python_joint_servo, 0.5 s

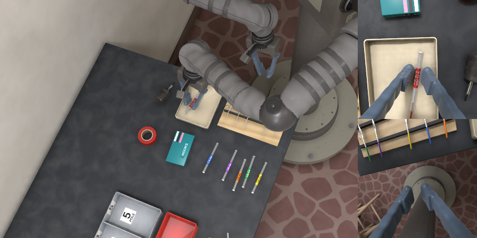R joints 75 14 -101 132 -150 96 62, 268 59 860, 8 23 -97, 50 -85 -16, 14. L joints 79 12 -101 93 -146 98 79, 525 -5 821, 24 10 -97, 39 -92 0, 14. Camera 746 683 2447, -9 -38 -92, -84 53 -13
right.servo_j([1.313, 0.244, -1.761, 2.310, -2.618, 1.677, 1.089])
right.gripper.move(0.014)
left.servo_j([1.380, 0.211, -1.765, 1.624, -2.555, 1.716, 1.379])
left.gripper.move(0.014)

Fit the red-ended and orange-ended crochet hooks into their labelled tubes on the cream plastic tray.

right.servo_j([1.313, 0.243, -1.761, 2.309, -2.617, 1.678, 1.089])
left.servo_j([1.464, 0.338, -1.740, 1.742, -2.509, 1.764, 1.351])
